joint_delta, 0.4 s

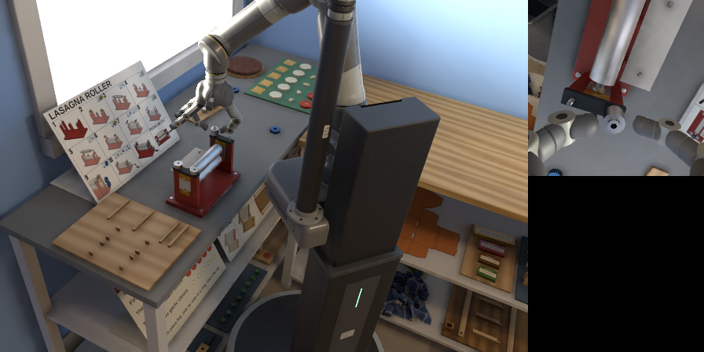R joints -25 10 10 123 -16 54 -36, 409 238 1022, 1 1 -100, 53 85 2, 36, tips 0 -31 158, 30 122 160, 0 29 161, -30 125 157. Torso joints 777. Base. Camera -829 659 1870, 71 -35 -62, -39 -92 8

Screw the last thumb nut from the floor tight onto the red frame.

R502482501488494535486501t500500500i500503497m500501500r500500500 B500500500
